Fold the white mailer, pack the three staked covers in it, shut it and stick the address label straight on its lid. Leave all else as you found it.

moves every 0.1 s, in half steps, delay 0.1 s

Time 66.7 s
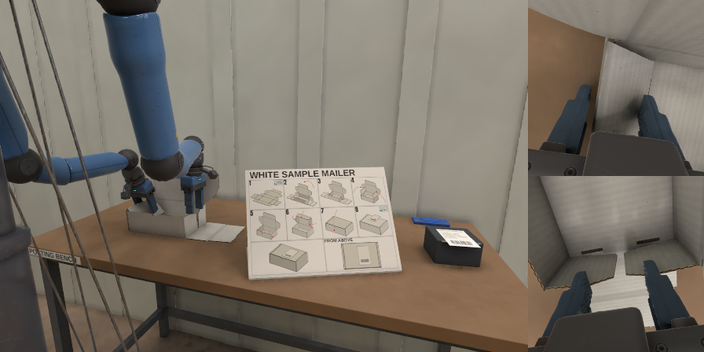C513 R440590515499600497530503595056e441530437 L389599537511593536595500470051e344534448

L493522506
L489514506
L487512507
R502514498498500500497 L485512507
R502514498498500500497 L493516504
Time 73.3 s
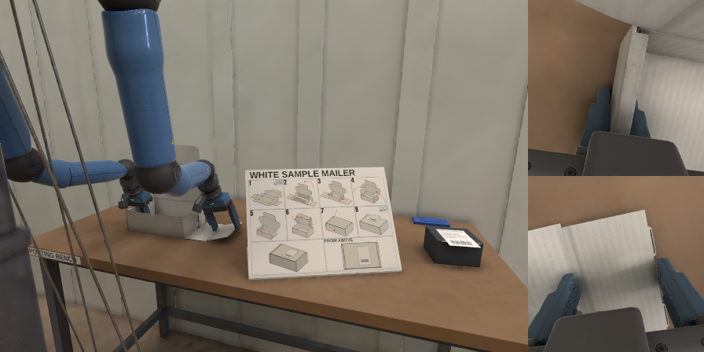C513 R469604509530594517591477465082e442534422 L386606538510594534595500470014e344533449

R489490505504496518500
R484474503509492531500
R480466504512492534500
R479464505512492536500
R475464506510490537500
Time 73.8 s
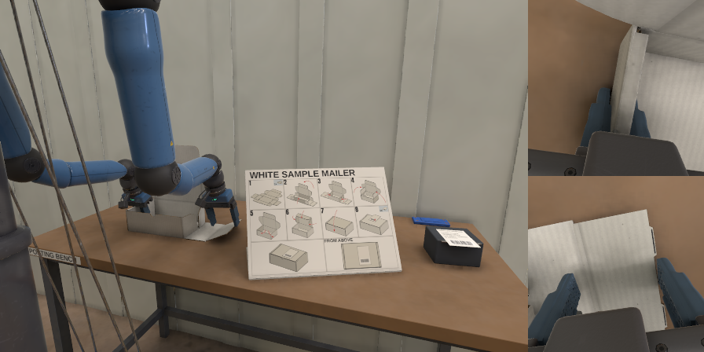C513 R468599509514596523595494469082e443534419 L386606538511594534595500470014e344533449

R473466508510490537500
R469468509510490537500
R463470510512490534500
R456476514508492529500
R450484515507494523500
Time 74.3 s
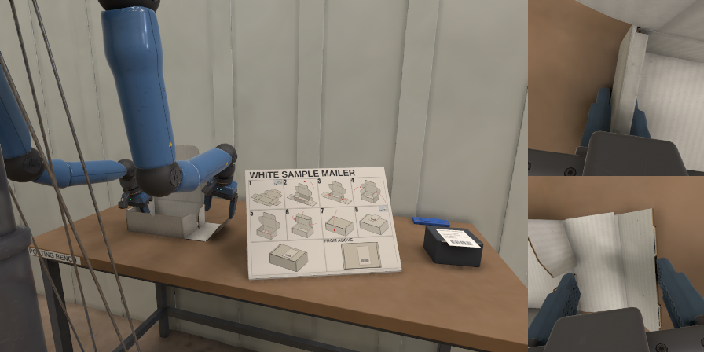C513 R462589510482593532594526478081e444535417 L386606538511594534595500470014e344533450

R445496518506496519500
R445508518503496516500
R447518518503496514500
R451528517503496514500
R456536516503496512500
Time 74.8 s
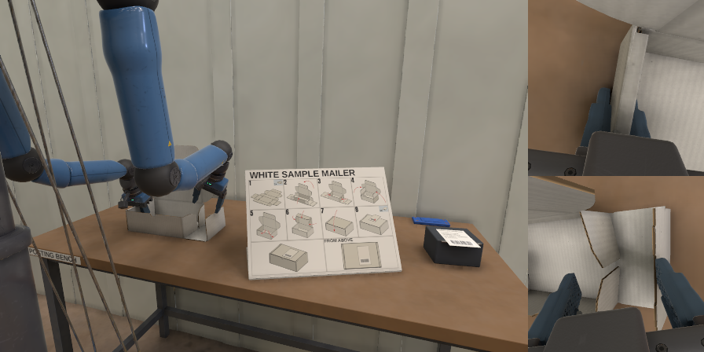C513 R448585514469588535590539483078e443534418 L386606538511594533595500470014e344533450

R464534514502498510500
R472520512502498508500
R481516506501498506482
R508504500500500498500
R539494491498502490464
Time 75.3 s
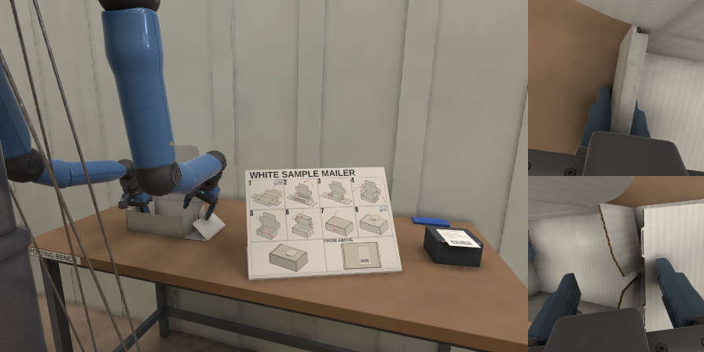C513 R441592516463586536588545484080e443534419 L386606538511594534595500470014e344533449

R557496488494504483500
R561506487491506477463
R559518489492508471500
R553526488491510469488
R543534489490512472500
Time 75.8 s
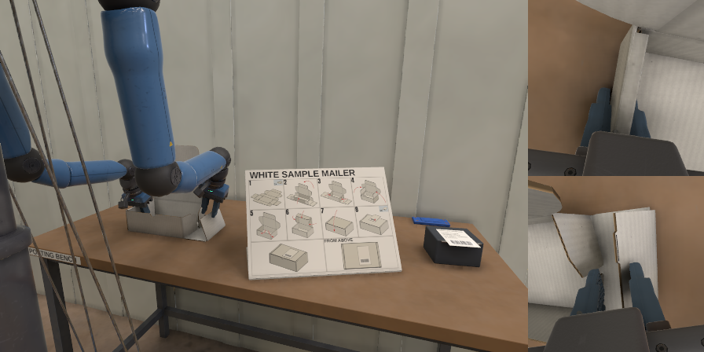C513 R456593513483593532594525478024e443535418 L386606538511594534595500470014e344533449

R532538489491512477500
R519526494495508487500
hold
hold
hold
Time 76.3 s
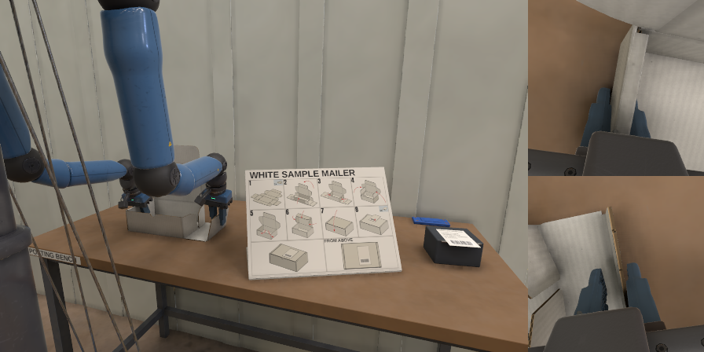C513 R462599510498596527595510470024e443535418 L386606538511594534595500470014e344533449

hold
hold
R499504506
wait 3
R500502502500500500476
hold
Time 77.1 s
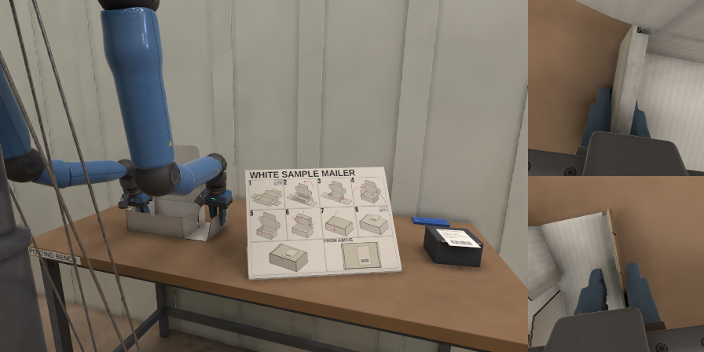C513 R462600511498596528595511470024e443535418 L386606538511594534595500470014e344533449

hold
hold
hold
hold
R498492502
R497476503
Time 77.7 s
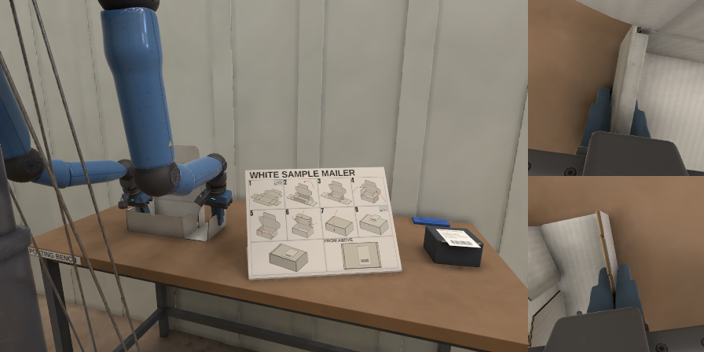C513 R462600511498596528595511470007e443535418 L386606538511593534595500470014e344533449

R491462506499500496500
R485458507496500491500
R476456511494500483500
R468458513493500479500
R463460516493500477500
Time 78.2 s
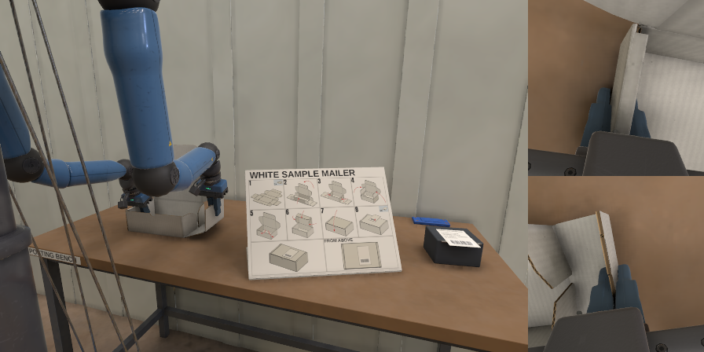C513 R458589512509597524595499469007e442534419 L386606538511593534595500469014e344533449

R457464518493498479500
R453470519494498481500
R451476519494500483500
R478492511499500494500
R523516495505500515500
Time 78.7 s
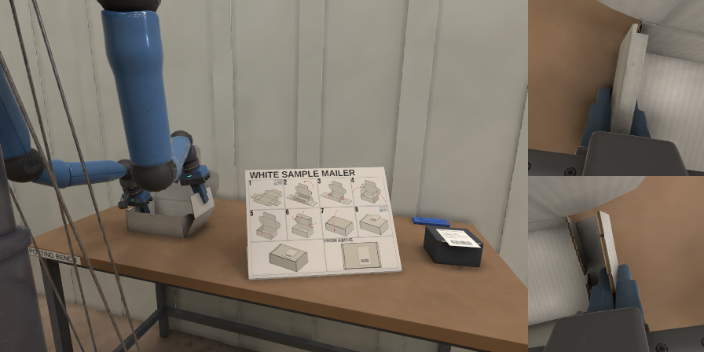C513 R448581515527595519593480470007e439533425 L386606538511593534595500470014e344533449

R556536486509500531500
R562552482510500535500
R544546488508500527514
R520524496
R502506502501500504500
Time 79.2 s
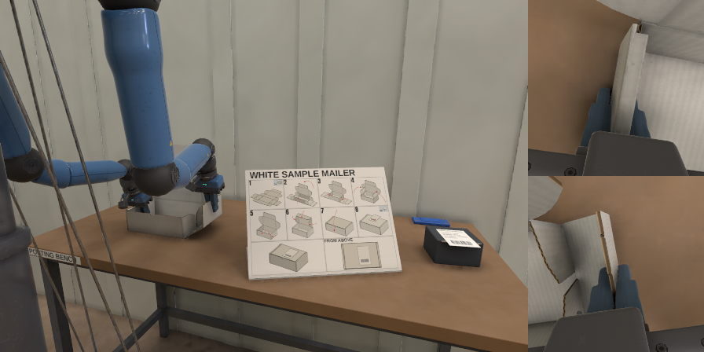C513 R458589512506597525595502470007e442535419 L386606538511593534595500469014e344533449

R499500504500500500500
hold
hold
R511480504506500501530
R526442509517502504500
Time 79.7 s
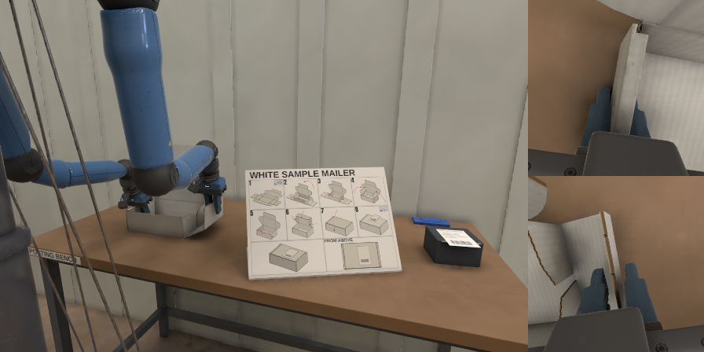C513 R459589512504596526595504470027e442535418 L386606538511593534595500469014e344533449

R548432506520502508500
R569452495517500511500
R569494489511500512500
R551544491507502513500
R528578496505502511500
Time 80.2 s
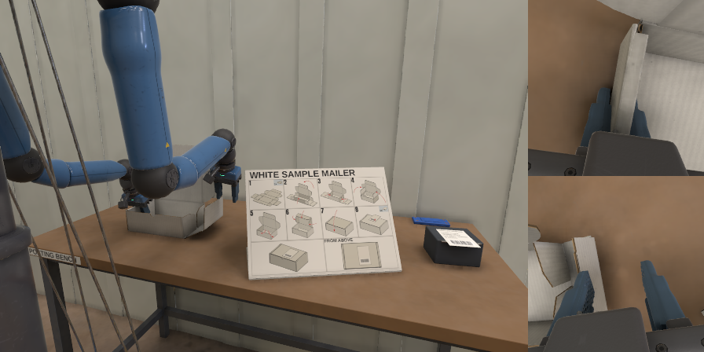C513 R474579511496591540594517471051e444535415 L386606538511593534595500470014e344533449

R504594501502500510500
R481586506503500512500
R460562513505500515500
R452524517
R460482513500500498500
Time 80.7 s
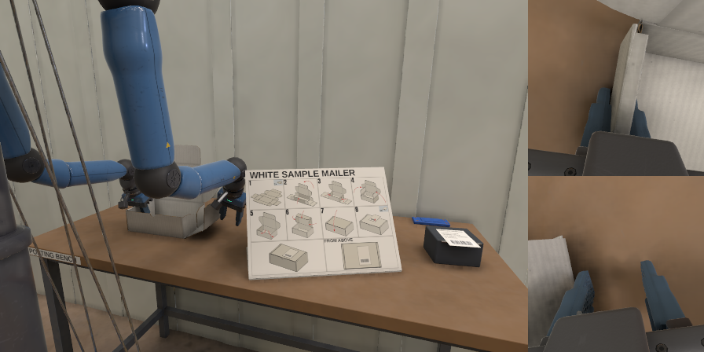C513 R471599511486589544591529471051e444535415 L386606538511593534595500470014e344533449

R462456513495500489500
R452452517495500485500
R437454522494500481500
R424458527491500477500
R412474530490500475500
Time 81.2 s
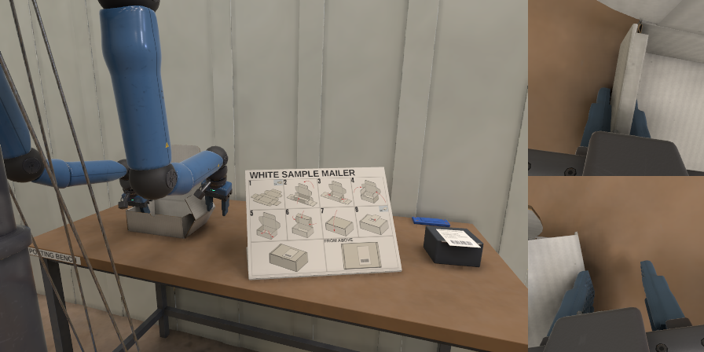C513 R459589515495591541594518470050e442535414 L386606538511593534595500469014e344533449

R407496533493500477500
R422516527494500483500
R451528517
R477536509
R495540503
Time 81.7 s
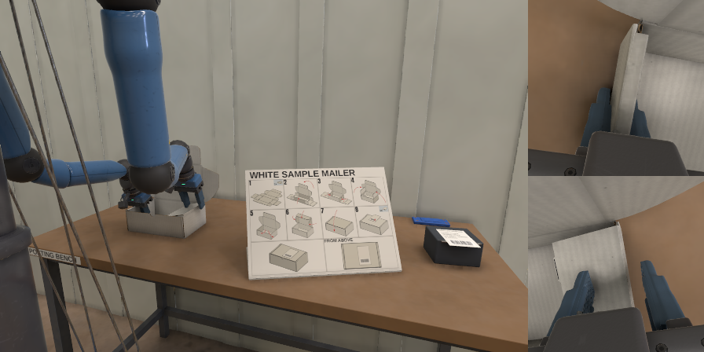C513 R438589522512593535595500469051e439534422 L386606538511593534595500470014e344533449

R500542502
R502544502
R502540502
R502536502
R506528501500500500469
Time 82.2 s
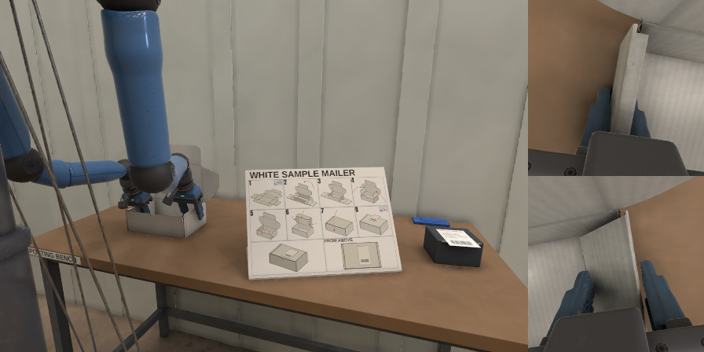C513 R438599522511593536595500470051e439534423 L386606538511593534595500470014e344533449

R510518500
R512512497
R514512497
R514516497
R510514500
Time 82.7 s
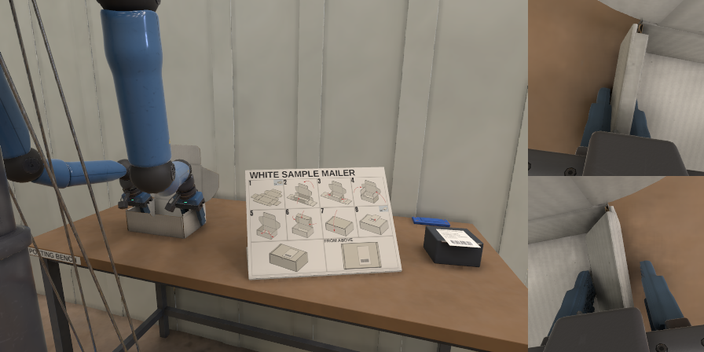C513 R439604521510593536595501470035e439534422 L386606538511593534595500469014e344533449

R508510500500500498480
R506510501500498498500
hold
hold
R498516502
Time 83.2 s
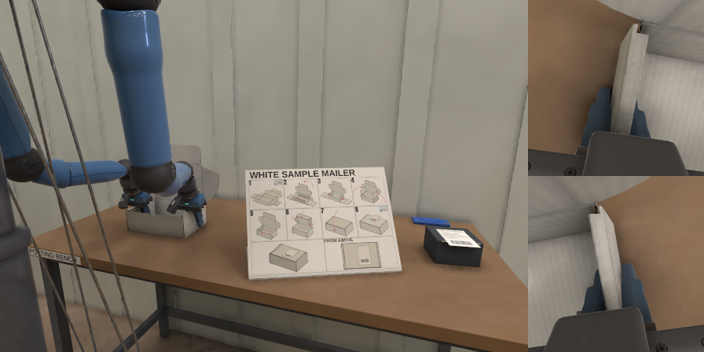C513 R441605521511593536595500469014e439534422 L386606538511593534595500469014e344533449

R498526498
R497534495
R494542493500500500504
R494546491
R494548489
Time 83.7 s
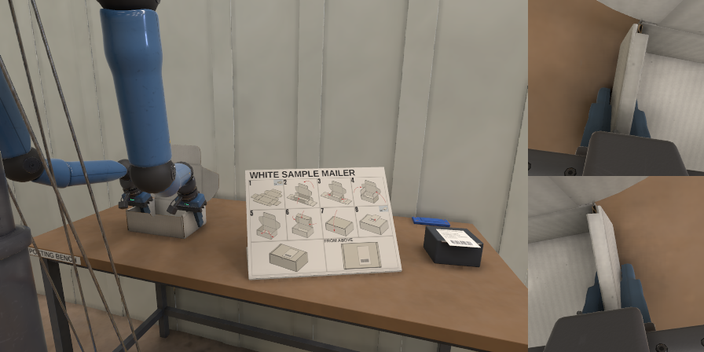C513 R441605521511592536595500469014e439534423 L386606538511593534595500469014e344533450

R494548489498498500509
hold
hold
hold
hold
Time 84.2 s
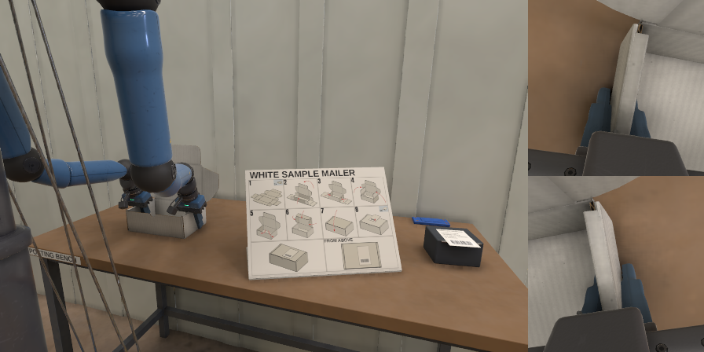C513 R441606520510594534595500469015e439534424 L386606538511593534595500469014e344533450

hold
R498526498503498497510
R498516500506498499506
R499506506
R500500508505500497492
R502500508505500497500
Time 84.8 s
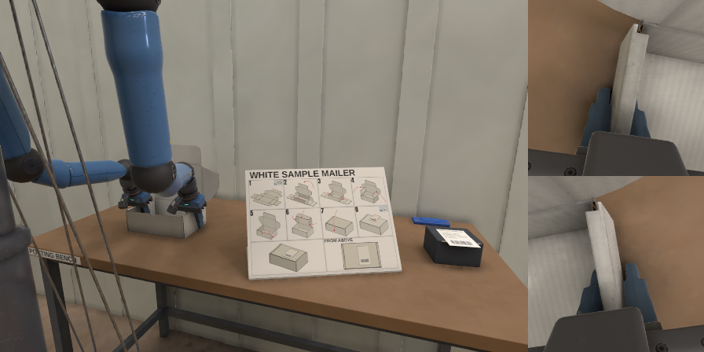C513 R441606520510594534595501470016e439534423 L386606538511593534595500469014e344534449

hold
hold
R497502507506500499495
R497512503506500499504
R496522499
R495530497
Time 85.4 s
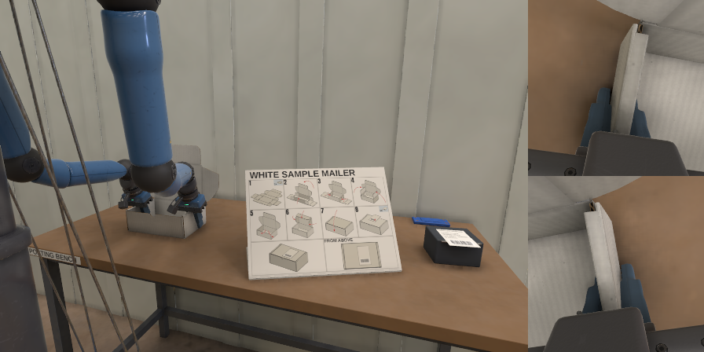C513 R441606520510594533595500470013e439534424 L386606538511593534595500470014e344533449

R495536495
R496538493
R496540493504500499509
R496540491
hold
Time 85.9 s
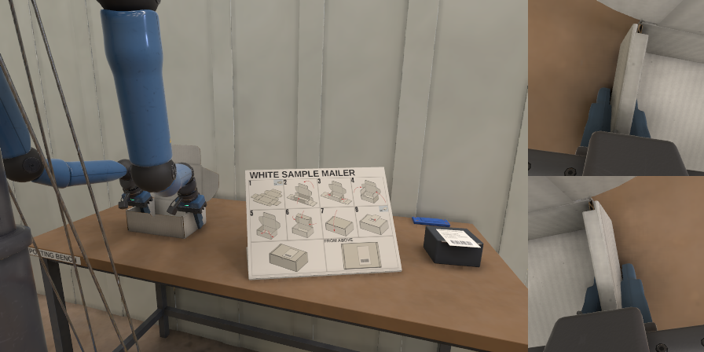C513 R441607520510594534595500469015e439534424 L386606538511593534595500470014e344533450

R496536493
hold
hold
R498520500505500497526 L500510502503500497526
R499504506 L503504505
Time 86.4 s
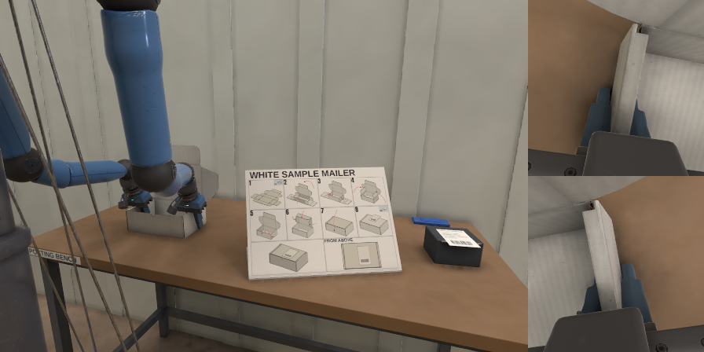C513 R441607520510594533595500470015e439534424 L386606538511593534595500470014e344533449

R500498508 L502498508
R500492508510500498500 L499494506
R501478504 L498482502
R500464502 L500464502
R500442500 L500442500
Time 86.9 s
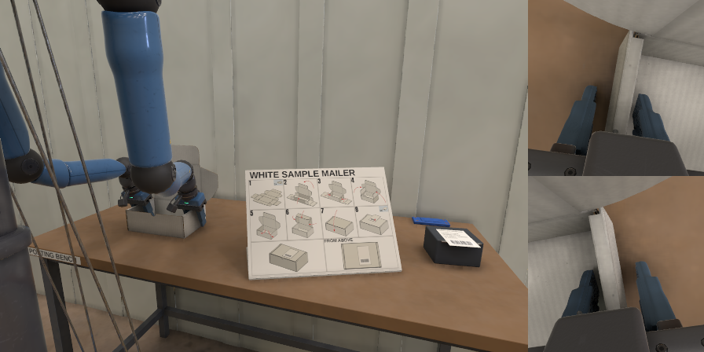C513 R441603521511593535595500470041e439534422 L386603539512593535595499470040e343534448

R502424500 L500424500
R500416500 L500416498
R505420497500500500540 L498418500
R538432486499498496540 L493424504497496503500
R574444472499498494540 L485428505493492504500
